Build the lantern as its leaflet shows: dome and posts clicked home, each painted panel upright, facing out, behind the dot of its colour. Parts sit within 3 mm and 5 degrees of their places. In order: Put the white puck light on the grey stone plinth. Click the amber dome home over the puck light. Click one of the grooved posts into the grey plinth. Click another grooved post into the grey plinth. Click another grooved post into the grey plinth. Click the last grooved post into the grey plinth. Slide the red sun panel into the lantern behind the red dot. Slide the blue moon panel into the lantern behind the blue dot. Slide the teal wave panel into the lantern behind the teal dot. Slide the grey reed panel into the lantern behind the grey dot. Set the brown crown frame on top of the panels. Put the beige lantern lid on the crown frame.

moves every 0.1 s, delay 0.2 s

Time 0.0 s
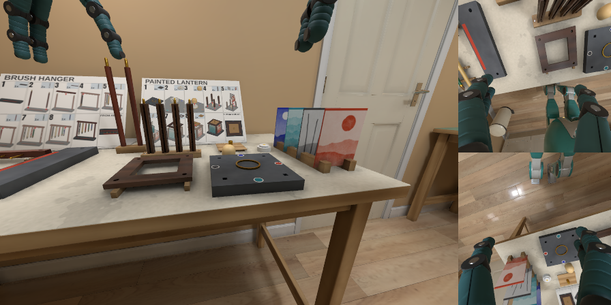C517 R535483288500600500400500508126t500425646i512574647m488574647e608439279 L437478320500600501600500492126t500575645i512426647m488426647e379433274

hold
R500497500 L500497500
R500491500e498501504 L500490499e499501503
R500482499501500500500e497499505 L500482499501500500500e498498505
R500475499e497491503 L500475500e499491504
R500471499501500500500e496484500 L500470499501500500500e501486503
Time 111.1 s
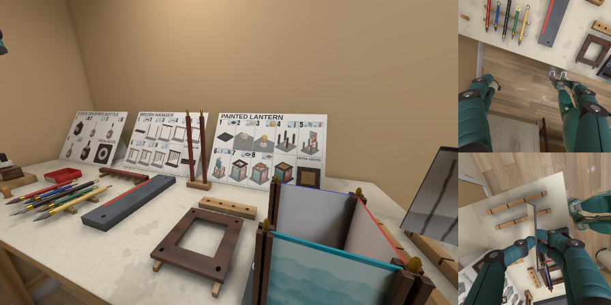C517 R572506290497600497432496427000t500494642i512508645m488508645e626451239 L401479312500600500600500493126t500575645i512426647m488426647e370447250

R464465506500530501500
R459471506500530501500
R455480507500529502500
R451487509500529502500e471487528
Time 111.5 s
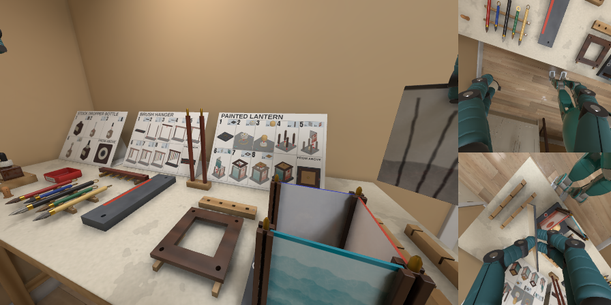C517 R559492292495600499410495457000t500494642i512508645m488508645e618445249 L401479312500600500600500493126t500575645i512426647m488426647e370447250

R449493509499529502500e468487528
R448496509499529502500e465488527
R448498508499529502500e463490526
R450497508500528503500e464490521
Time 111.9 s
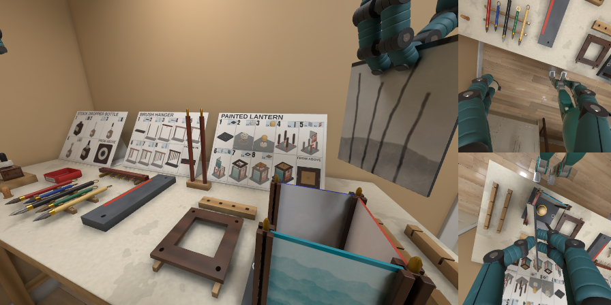C517 R535487296492600501400492504000t500494642i512508645m488508645e604440262 L401479312500600500600500493126t500575645i512426647m488426647e370447250

R460503506500522502500e471495517
R471508505500516502500e479498512
R483516503500510502500
R493516501
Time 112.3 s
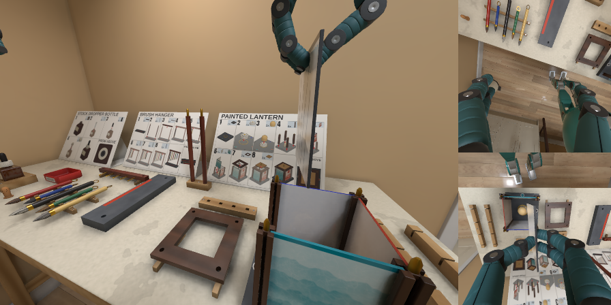C517 R519487299491600503406490534000t500494642i512508645m488508645e591437269 L401479312500600500600500493126t500575645i512426647m488426647e370447250

R499512500
hold
hold
hold
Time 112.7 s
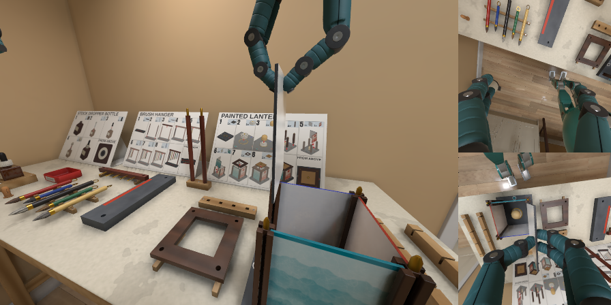C517 R515492299490599504409489540000t500494642i512508645m488508645e590439271 L401479312500600500600500493126t500575645i512426647m488426647e370447250

R500501498501499502500
R500503496502497504500t500522487i500482491m500480489
R500507496501497504500
R500510498
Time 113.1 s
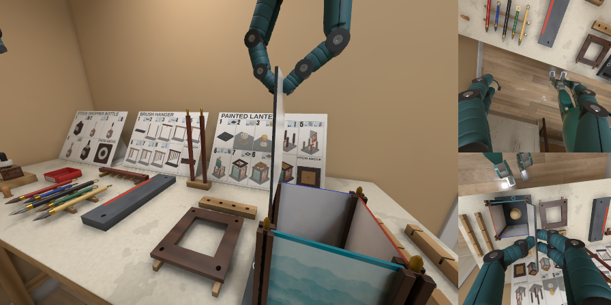C517 R515493298487599505409486538000t500494642i512508645m488508645e593439270 L401479312500600500600500493126t500575645i512426647m488426647e370447250

R500508499500500501500
R500503500
hold
hold
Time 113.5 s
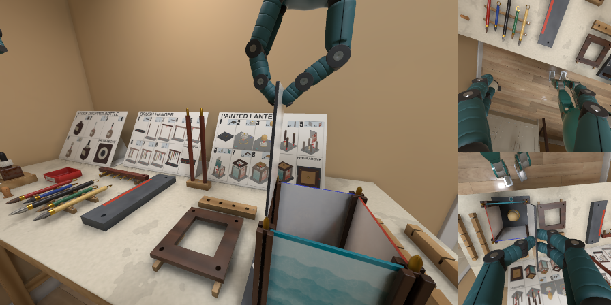C517 R515495298484599505409484537000t500494642i512508645m488508645e594441270 L401479312500600500600500493126t500575645i512426647m488426647e370447250

R501500500
R502501501
R502504501
R501508500
R500509500
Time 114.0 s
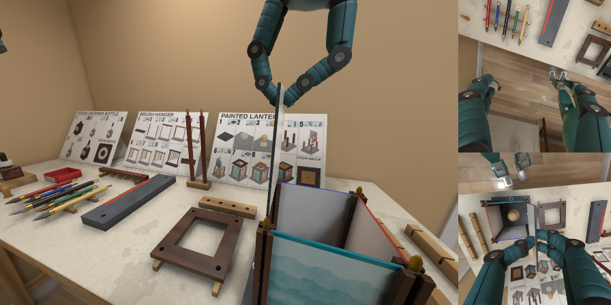C517 R516497298484599505409484537000t500494642i512508645m488508645e594442270 L401479312500600500600500493126t500575645i512426647m488426647e370447250

R499507500
R499504500
hold
R501503501
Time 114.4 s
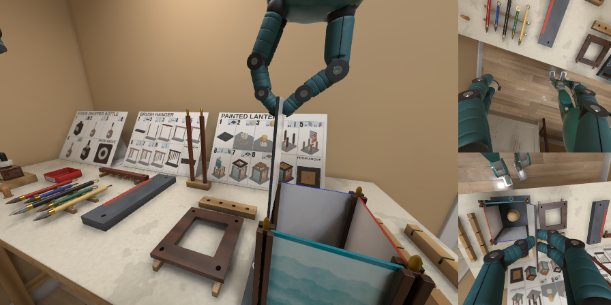C517 R515499298484599505408483537000t500494642i512508645m488508645e595443270 L401479312500600500600500493126t500575645i512426647m488426647e370447250

hold
R501502501
R501499501
R501495502
R500491501
R500490500
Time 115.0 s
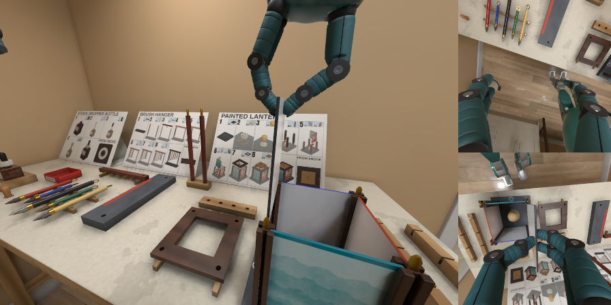C517 R516497298484599505409484537000t500494642i512508645m488508645e595443270 L401479312500600500600500493126t500575645i512426647m488426647e370447250

R500494500
R500498500
hold
hold
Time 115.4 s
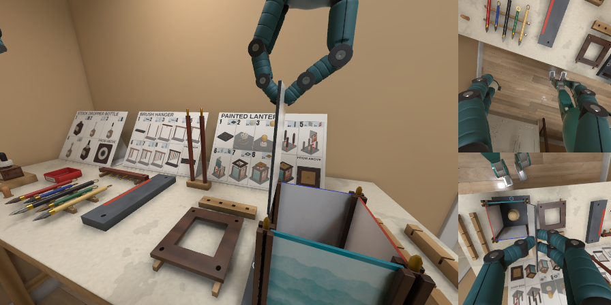C517 R516495298484599505408484537000t500494642i512508645m488508645e594441270 L401479312500600500600500493126t500575645i512426647m488426647e370447250

R499500499
R499501499
R499505499
R499510500
R500510500
R500508500e500500500
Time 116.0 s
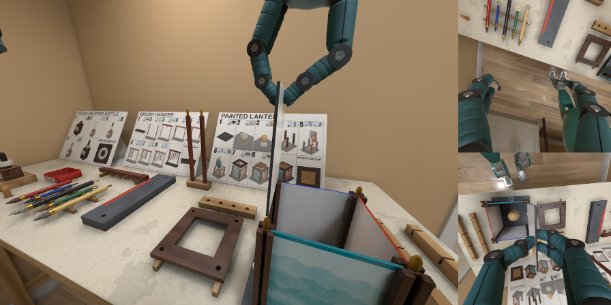C517 R515496298484599505408484537000t500494642i512508645m488508645e594442270 L401479312500600500600500493126t500575645i512426647m488426647e370447250

R500504500
R500501500
hold
hold
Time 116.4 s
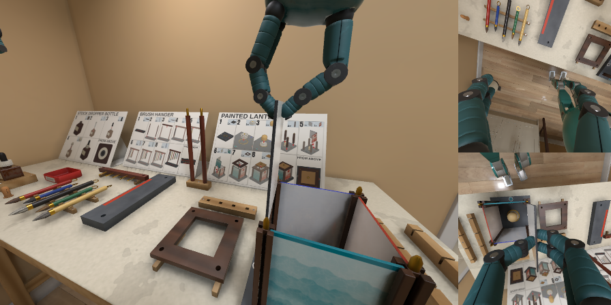C517 R515499298484599505408484537000t500494642i512508645m488508645e594442270 L401479312500600500600500493126t500575645i512426647m488426647e370447250

R500514500
R500528500500499500500
R501539500
R500543501
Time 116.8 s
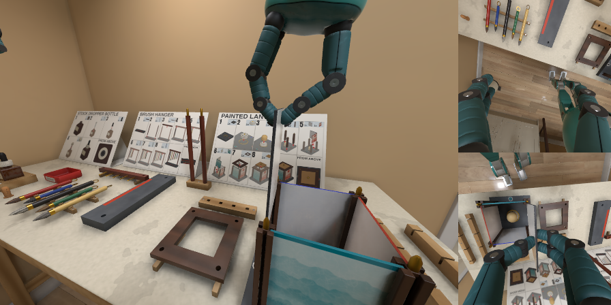C517 R515505298485599505408484536000t500494642i512508645m488508645e595446271 L401479312500600500600500493126t500575645i512426647m488426647e370447250

R500547500e499522506
R500547499e498522506
R500541499e498520505
R500533499e498518505
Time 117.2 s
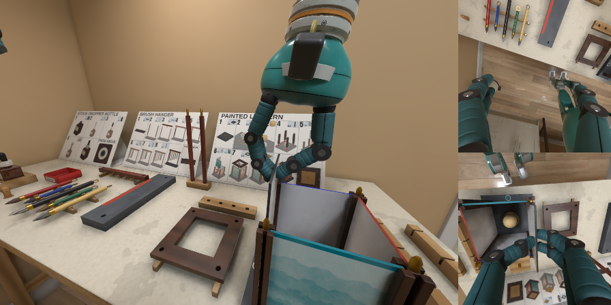C517 R515527298485599505408484536000t500494642i512508645m488508645e594455274 L401479312500600500600500493126t500575645i512426647m488426647e370447250

R500517500e499509502
hold
R500501500
hold
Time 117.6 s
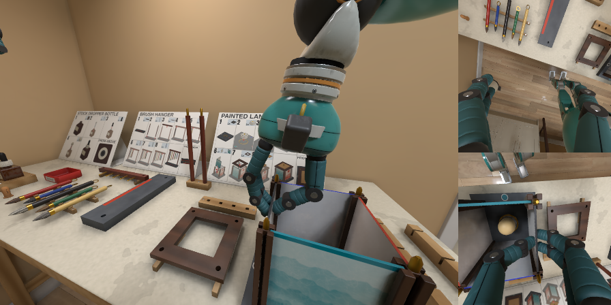C517 R515533298484599505408484536000t500494642i512508645m488508645e594460275 L401479312500600500600500493126t500575645i512426647m488426647e370447250

Rt500517490i500487494m500484492
Rt500506497i500495498m500494497
Rt500499500i500501500m500501500
Rt500498500i500502500m500502500
Rt500497500i500503500m500503500
hold
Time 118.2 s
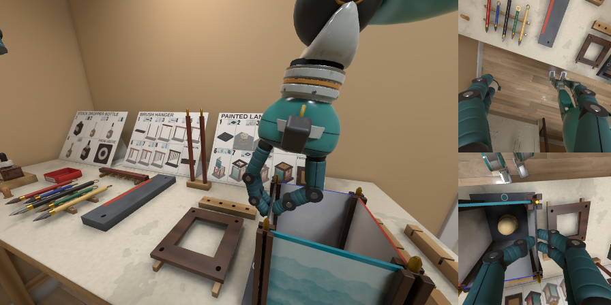C517 R515533298484599505408484536001t500492643i512510645m488510645e594460275 L401479312500600500600500493126t500575645i512426647m488426647e370447250

Rt500498500
Rt500497501i500502500m500502500
Rt500495502i500503501m500503501
Rt500495502i500503501m500503501
Rt500495502i500503501m500503501
Rm500502501
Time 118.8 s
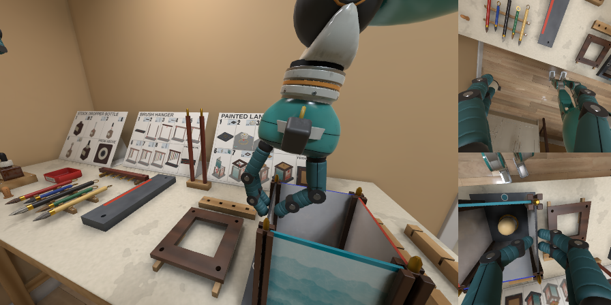C517 R515534298484599505408484536010t500487644i512514646m488514646e594460275 L401479312500600500600500493126t500575645i512426647m488426647e370447250

hold
R500498500
R500487500
R499476500t500499500
R494473500
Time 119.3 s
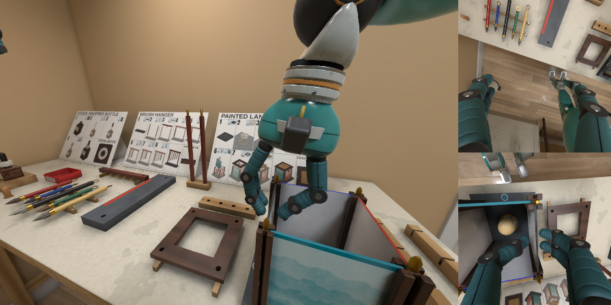C517 R515533298484599505408484536015t500484645i512515646m488516646e594459275 L401479312500600500600500493126t500575645i512426647m488426647e370447250

R487478500500499499500t500495500i500505500m500505500
R472491500499499497500t500487500i500513500m500513500
R459505499499498496500t500485500i500516500m500516500e456499519
R456517502499498496500t500488500e450506519
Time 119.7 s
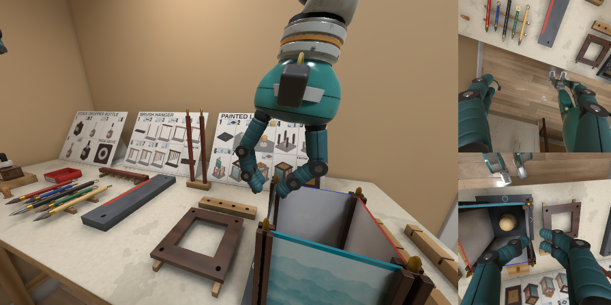C517 R511523298485599505408484535020t500481645i512518646m488518646e588455277 L401479312500600500600500493126t500575645i512426647m488426647e370447250

R461524507499498496500e453512515
R477533514499498495500
R494542520499498495500
R507546524499499496500
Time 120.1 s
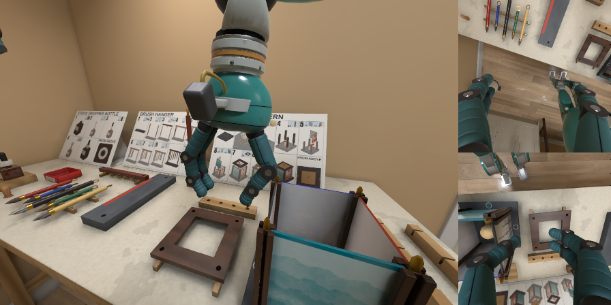C517 R494530300492600502406492533047t500467645i512532646m488532647e569459284 L401479312500600500600500493126t500575645i512426647m488426647e370447250

R512543524499499497500
R512536520500499497500
R508526515500499498500
R504514508500499499500
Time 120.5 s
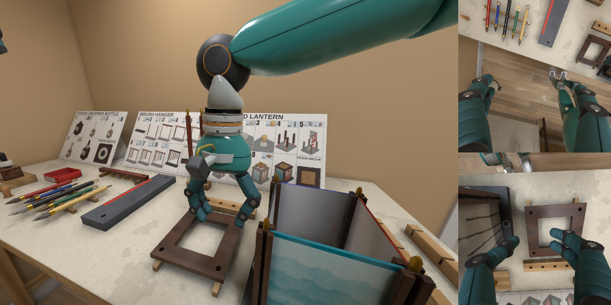C517 R497549310498600500405498531048t500467645i512532646m488532647e565471285 L401479312500600500600500493126t500575645i512426647m488426647e370447250

R502505503
hold
hold
R500511501e497503500
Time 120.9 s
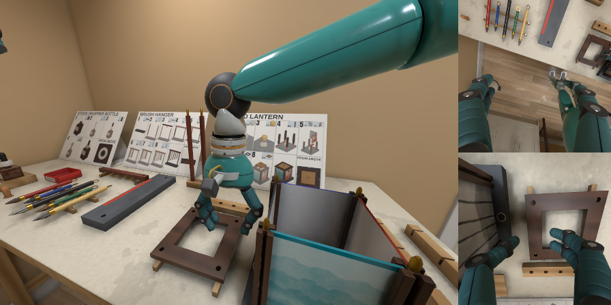C517 R499554313500600500405500530048t500467645i512532646m488532647e564474285 L401479312500600500600500493126t500575645i512426647m488426647e370447250

R500522502500501500500t500504500i500496500m500496500
R500526501i500497500m500497500
R500523500t500514497i500489498m500489498
R500514500t500503500i500498500m500497500
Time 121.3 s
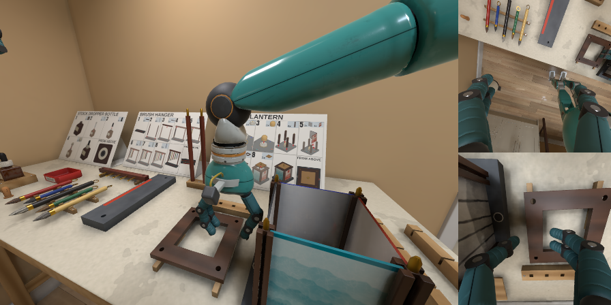C517 R499562314500600500405500531044t500469645i512530646m488530647e562477285 L401479312500600500600500493126t500575645i512426647m488426647e370447250

Rt500512497i500490498m500490498
Rt500495501i500503501m500503501
Rt500501501i500498501m500498501
Rt500503500i500498500m500498500
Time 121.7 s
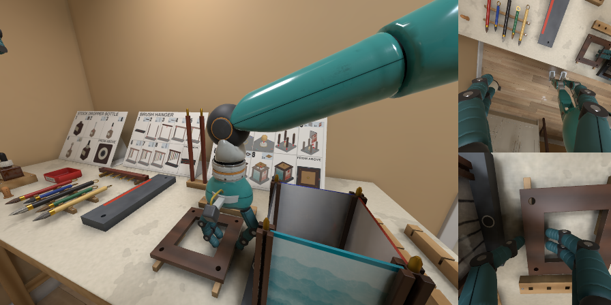C517 R499565314500600500405500531029t500478644i512524645m488523646e562480285 L401479312500600500600500493126t500575645i512426647m488426647e370447250

Rt500517495i500487497m500487497
Rt500527488i500479493m500478492
Rt500528486i500477491m500477491
Rt500528486i500477491m500476491
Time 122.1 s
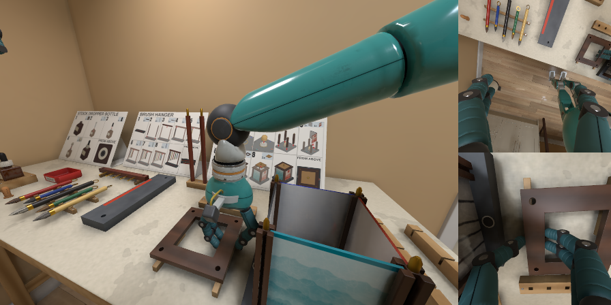C517 R499565314500600500405500531026t500479644i512522646m488522646e562480285 L401479312500600500600500493126t500575645i512426647m488426647e370447250

hold
hold
R500489500
R500477500
R500467501500501500500
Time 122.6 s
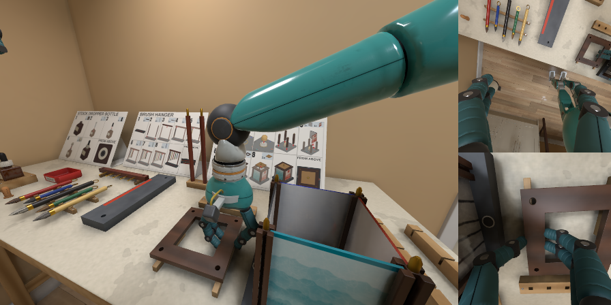C517 R499565314500600500405500531025t500480644i512522646m488522646e562479285 L401479312500600500600500493126t500575645i512426647m488426647e370447250

R501462500e505475500
R501456500500502500500e506471500
R503453498e509471498
R507454492500502500500e514472497
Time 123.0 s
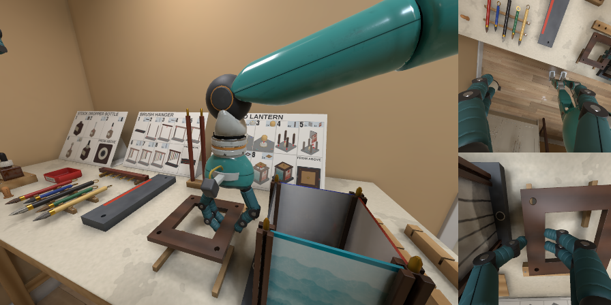C517 R499550314500600500405500532025t500480644i512522646m488522646e565469285 L401479312500600500600500493126t500575645i512426647m488426647e370447250

R511454487500502500500e518470494
R514458482500503500500
R515461481
R513470483500502500500
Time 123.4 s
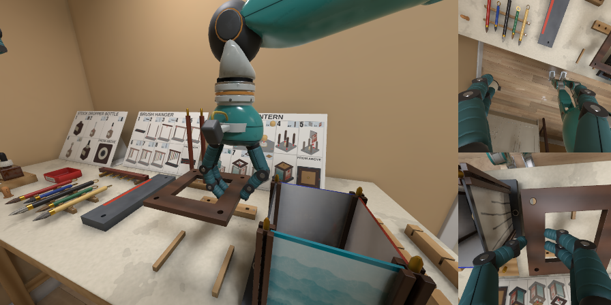C517 R503531309500600500406500535025t500480644i512522646m488522646e572456283 L401479312500600500600500493126t500575645i512426647m488426647e370447250

R510478488
R505488494
R501496498
hold
